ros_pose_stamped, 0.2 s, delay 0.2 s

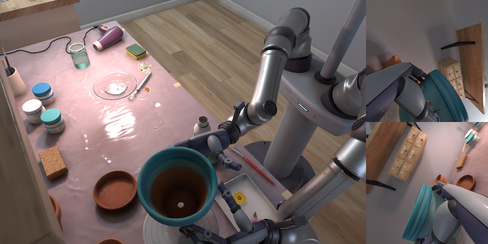R 724 302 232, 52 84 12, 85 -50 -18, 106, tips 16 -40 116, 32 144 115, 5 145 115, -21 144 112. L 737 377 201, 43 -84 33, -90 -44 2, 106, tips 17 12 136, 28 -113 138, 5 -113 138, -18 -116 134. Camera 887 596 779, -26 -62 -74, -92 39 0
right_pose: {position: {x: 0.7237, y: 0.3024, z: 0.2324}, orientation: {x: -0.605, y: -0.269, z: -0.619, w: 0.422}}
right_gripper: {position: 0.1056}
right_thumb: {thumb_x: 0.0163, thumb_y: -0.0402, thumb_z: 0.1157}
right_index: {index_x: 0.0318, index_y: 0.1437, index_z: 0.1146}
right_middle: {middle_x: 0.0055, middle_y: 0.1452, middle_z: 0.1147}
right_ring: {ring_x: -0.0206, ring_y: 0.1438, ring_z: 0.1122}
left_pose: {position: {x: 0.7371, y: 0.3768, z: 0.2010}, orientation: {x: 0.498, y: -0.299, z: 0.689, w: 0.434}}
left_gripper: {position: 0.1056}
left_thumb: {thumb_x: 0.0167, thumb_y: 0.0124, thumb_z: 0.1356}
left_index: {index_x: 0.0282, index_y: -0.1131, index_z: 0.1379}
left_middle: {middle_x: 0.0055, middle_y: -0.1132, middle_z: 0.1382}
left_ring: {ring_x: -0.0176, ring_y: -0.1158, ring_z: 0.1341}

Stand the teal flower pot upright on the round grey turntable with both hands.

right_pose: {position: {x: 0.7044, y: 0.3554, z: 0.2142}, orientation: {x: -0.532, y: -0.326, z: -0.617, w: 0.479}}
right_thumb: {thumb_x: 0.0158, thumb_y: -0.0412, thumb_z: 0.1155}
right_index: {index_x: 0.0298, index_y: 0.1296, index_z: 0.1236}
right_middle: {middle_x: 0.0055, middle_y: 0.1270, middle_z: 0.1229}
right_ring: {ring_x: -0.0196, ring_y: 0.1376, ring_z: 0.1162}
left_pose: {position: {x: 0.7302, y: 0.3855, z: 0.1847}, orientation: {x: 0.469, y: -0.346, z: 0.690, w: 0.428}}
left_gripper: {position: 0.0966}
left_thumb: {thumb_x: 0.0165, thumb_y: 0.0121, thumb_z: 0.1358}
left_index: {index_x: 0.0262, index_y: -0.0941, index_z: 0.1419}
left_middle: {middle_x: 0.0055, middle_y: -0.1044, middle_z: 0.1389}
left_ring: {ring_x: -0.0175, ring_y: -0.1158, ring_z: 0.1341}
